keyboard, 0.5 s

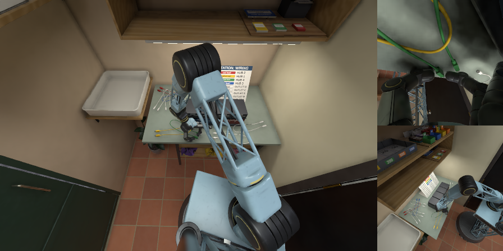R 57 882 479, 46 85 -27, 79 -24 56, 23, tips 0 -24 158, 30 125 157, 0 22 160, -30 124 157. Base. Camera 895, 0 83 55, 100 0 0

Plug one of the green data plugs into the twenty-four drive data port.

> x15 thumb 0 8 0 middle 0 -9 1
